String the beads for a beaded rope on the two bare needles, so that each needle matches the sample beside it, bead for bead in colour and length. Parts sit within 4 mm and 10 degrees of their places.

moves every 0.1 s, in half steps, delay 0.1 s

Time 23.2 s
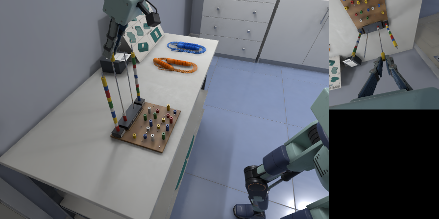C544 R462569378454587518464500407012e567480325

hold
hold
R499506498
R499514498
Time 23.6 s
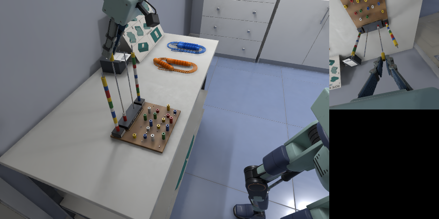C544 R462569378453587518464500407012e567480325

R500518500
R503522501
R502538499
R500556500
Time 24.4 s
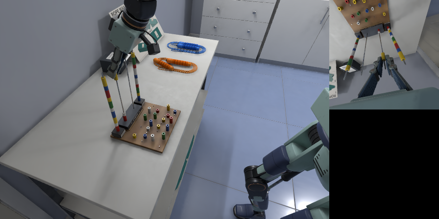C544 R462589378453587518464500407012e561485328

R500604500
R502598499
R502586499
R500570500
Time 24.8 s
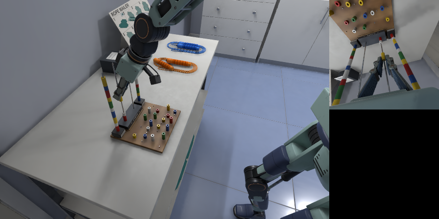C544 R462612378453587518464500407012e553495334

R500546500
R500528500500500500511
R502512499
hold
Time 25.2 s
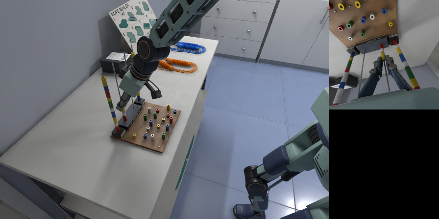C544 R462624378453587518464500407019e550501338

R500498500
hold
hold
hold
R511500496
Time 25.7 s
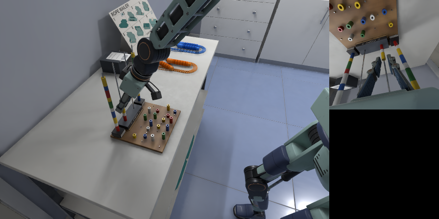C544 R462624378453587518464500407023e550501338

R526502490
R549506482
R571510476
R588514476
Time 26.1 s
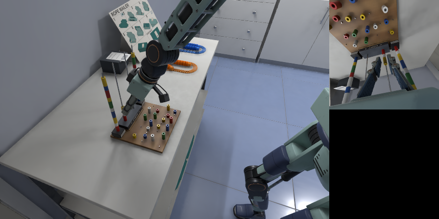C544 R472625375453586518464500407023e555495342

R596520479
R597524480e543480570
R598526482e543488568
R588522485
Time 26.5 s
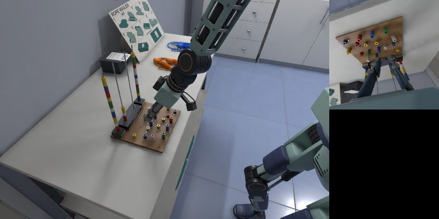C544 R491630371453586518464500407023e562491352

R570518486
R550514491
R531508494
R512504498
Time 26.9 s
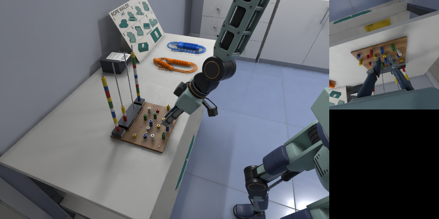C544 R505633368453586518464500407023e568490361

R504502500
hold
hold
R497510502
R495520503
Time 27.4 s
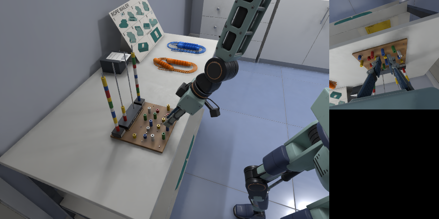C544 R506633368453587518464500407023e568490362

R493530504
R490532503
R492526502
R497514502
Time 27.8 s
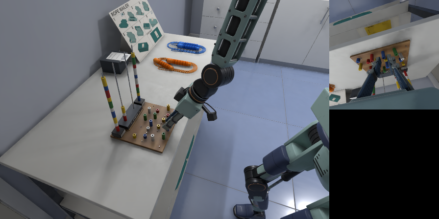C544 R504640369453587518464500407023e564497365

R498506501
hold
hold
R500500500500500500486
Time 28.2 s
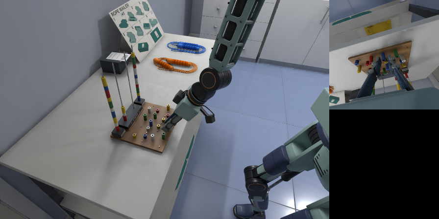C544 R504641369453587518464500407023e563498365

hold
hold
hold
hold
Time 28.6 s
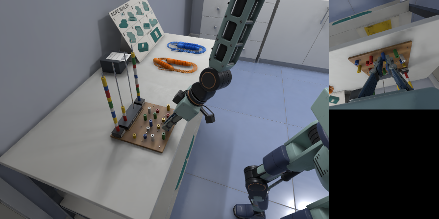C544 R504641369453587518464500407012e563498365

hold
R500486500
R500468500
R498444501
R494424501
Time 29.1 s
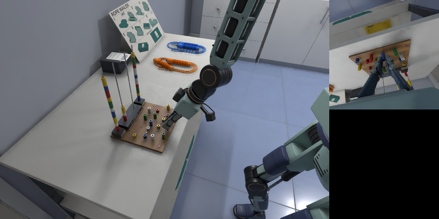C544 R504636369453587518464500407012e567492362

R481408504
R469406506
R457404508
R454406507
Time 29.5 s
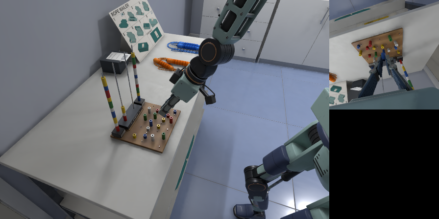C544 R499616370453587518464500407012e574478346

R452408508
R450406509
R453406510
R452406513
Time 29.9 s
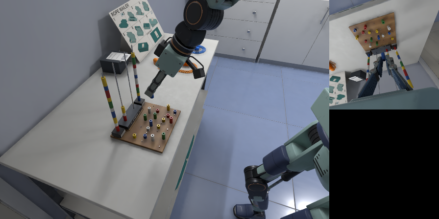C544 R489598371453587517465500407012e576473332

R454410512
R451410511e501498472
R450422512e489506481
R445442512
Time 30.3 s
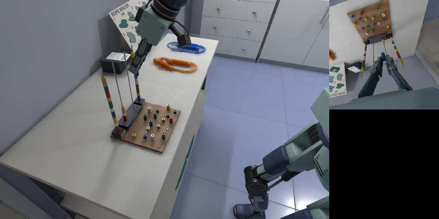C544 R477574374453587518464500407012e576473323

R441466517
R439488518
R452502513
R468508509
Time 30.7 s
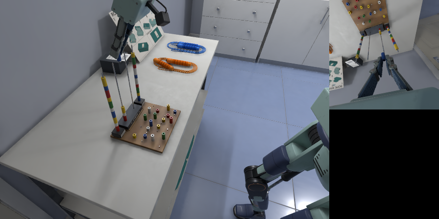C544 R465568377454587518464500407012e568479324

hold
R497502502
hold
hold
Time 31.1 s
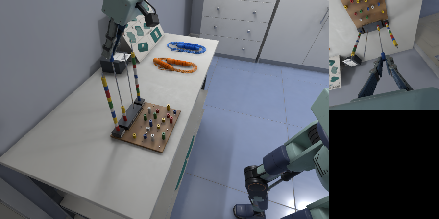C544 R462569378454587518464500407012e567480325

R501506502
R501510502
R500516500
R499520498
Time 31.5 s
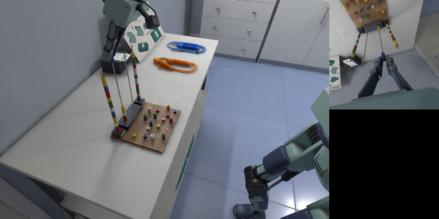C544 R462571378453587518464500407012e566480325

R499530498
R500542500
R500562500
R500582500
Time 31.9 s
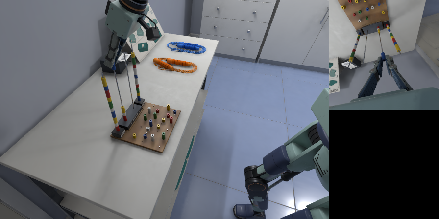C544 R462580378453587518464500407012e563483326

R500594500
R502598499
R500594500
R500590500
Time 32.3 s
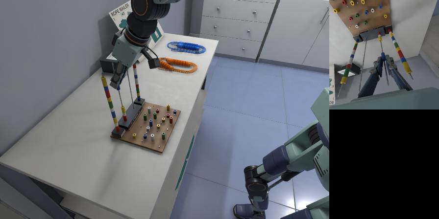C544 R462599378453587518464500407012e558488329

R500574500
R500558500
R502540499
R502524499500500500511
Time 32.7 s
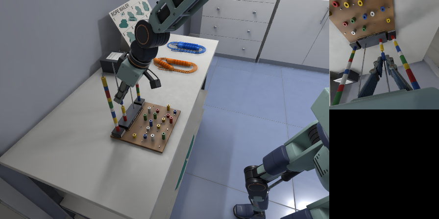C544 R462615378453587518464500407012e552496335

R500510500
hold
hold
hold
hold
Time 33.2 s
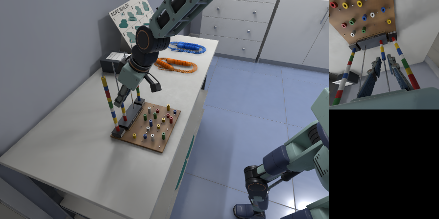C544 R462616378453587518464500407023e552497335

R511502496
R525502491
R540504485501496502500
R554510481500492500500
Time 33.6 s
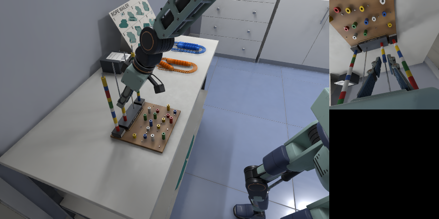C544 R467617376453586518465501406023e555494337

R561524486500482500500
R561536494498472501500
R553538500498468501500
R545538502497468499500
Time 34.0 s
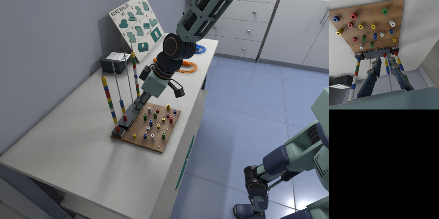C544 R480624375450586509482501402023e564492358

R542540502499468498500
R540538505500472500500
R531530503498482501500
R520520503498490501500
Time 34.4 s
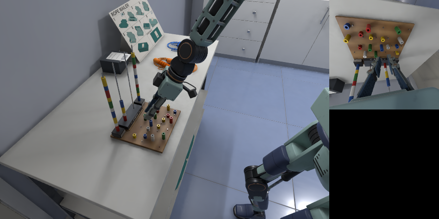C544 R488632375450586499502500400023e571498375

R509510500
hold
hold
hold
R498508501
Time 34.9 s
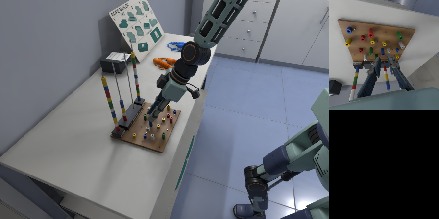C544 R489633375450586498504500400023e572499377

R496518500
R493526499
R491528500
R495524498
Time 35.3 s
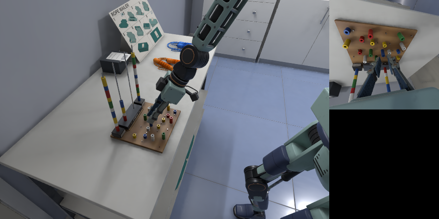C544 R488638375450587498504500400023e570503378

R497514499
R498506501
hold
hold
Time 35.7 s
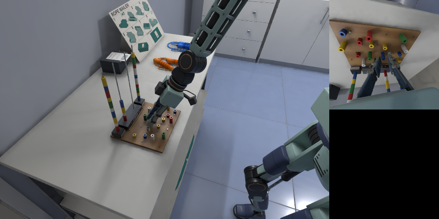C544 R488640375450587498504500400023e569505379

R500500500500500500486
hold
hold
hold
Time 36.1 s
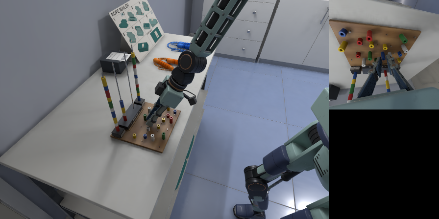C544 R488641375450587498504500400012e569505379

hold
hold
R500486500
R500472500
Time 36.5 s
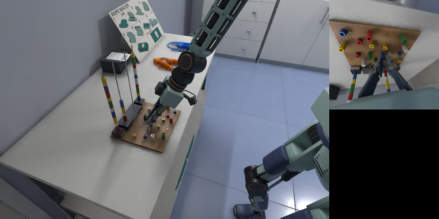C544 R488640375450587498504500400012e569504379

R500448500
R501428502500502500500
R495412507500508500500
R491404512500512500500
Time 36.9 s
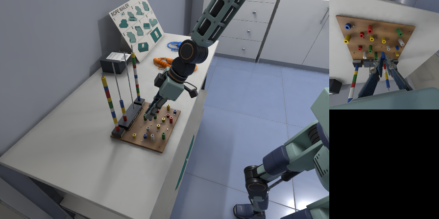C544 R488630376450586499503500400012e572496374

R486402517499514498500
R485400522500516500500e513438417
R485400522500520500500e510446415
R483400523500520500500
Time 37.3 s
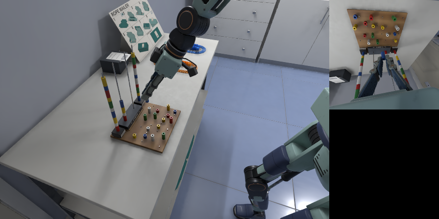C544 R485605380450586505490500400012e577479355

R486404524502520499500
R484404525502520499500
R483402523500520500500
R483408523500518500500
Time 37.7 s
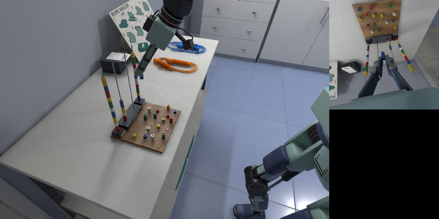C544 R481583385451586512475500403012e580472341

R478424526502514499500
R471444526502510499500
R459468530500506500500
R455490530501504502500
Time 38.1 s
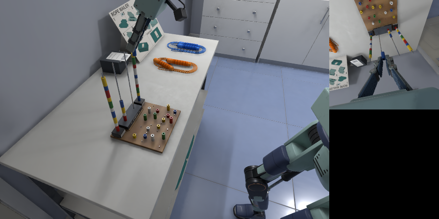C544 R477568390453586517466500406012e579472338

R462502526
R476506514
R490504506
R497502502
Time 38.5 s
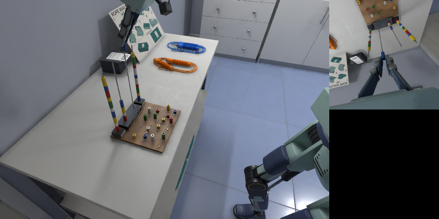C544 R469567395453586518465500406012e573477340

hold
hold
R500506500
R500514500
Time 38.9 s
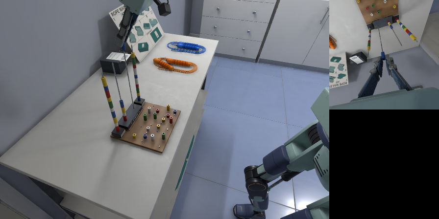C544 R469568395452586519465500406012e573477340

R498518501
R498520501
R500536500
R500554500
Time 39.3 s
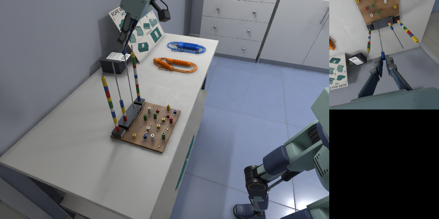C544 R468574395452586518465500406012e571478341

R500580500
R500596500
R500606500
R500604500
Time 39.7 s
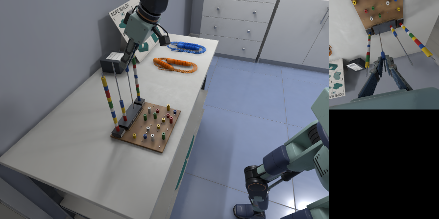C544 R468594395452586518465500406012e565485346

R502608499
R501606502
R500602500
R500598500
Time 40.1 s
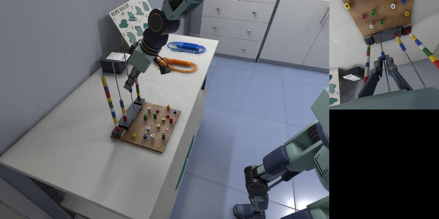C544 R468617395452586518465501406012e558496353

R502586499
R502566499
R502546499
R500528500498502501511
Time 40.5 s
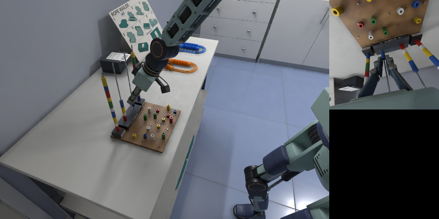C544 R469633395452586518465501406012e554506359

R500512500
R500502500500500500500
hold
hold
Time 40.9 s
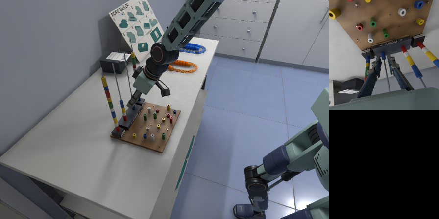C544 R468634395452586518464500407023e553507359

hold
R513498495
R528496489
R548492475500506500500
R565490464500516500500
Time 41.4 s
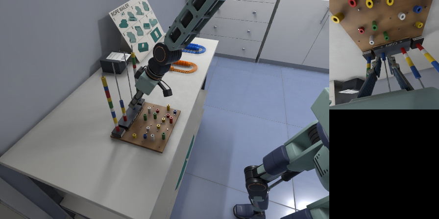C544 R471634394452586518464500407023e555505360

R561494454499526498500
R553498452498534497500
R547502449501536497500
R542502449501536497500
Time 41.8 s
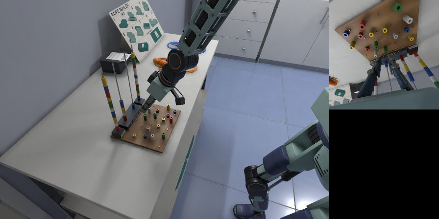C544 R486633383457586527445499416023e554496342

R540502448501536497500
R540502448501534497500
R531502457501524497500
R518502474500512500500
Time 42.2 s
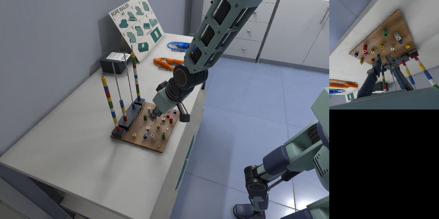C544 R494633373465587536428500431023e552495323

R509504488
hold
hold
R500500500
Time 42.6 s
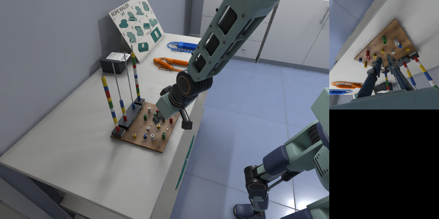C544 R496633369467586538424500435023e552496316

R501502502
R499512503
R496524505
R492536507e481526524
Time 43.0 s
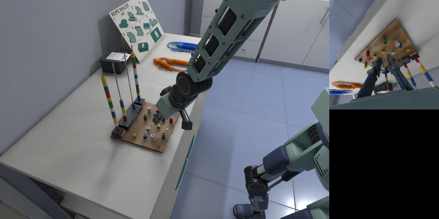C544 R496635370467587538424500435023e550498318

R491540509e480530530
R492534507e484524525
R496518505500500500500e491514517
R499508503e496506509
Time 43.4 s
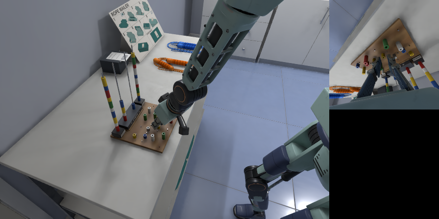C544 R494642372467587538424500435023e547503322

Re500502504
R499500498
R501500497500500500487
hold
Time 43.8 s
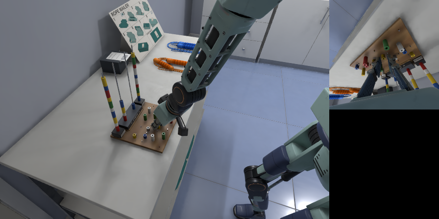C544 R494643372467587538424500435023e547503323

hold
hold
hold
R500500500500500500497
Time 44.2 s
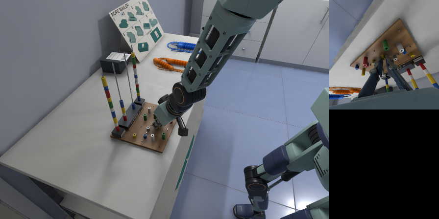C544 R494643372467587538424500435012e547503323

hold
hold
R500488500
R498470501
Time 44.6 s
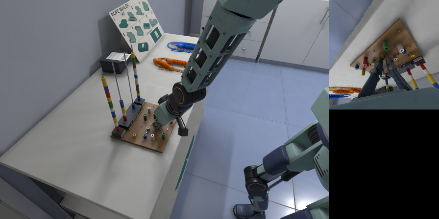C544 R494643372468587538424500435011e547502322

R498446501
R497426504500498500500
R492410511500492500500
R486402519500486500500
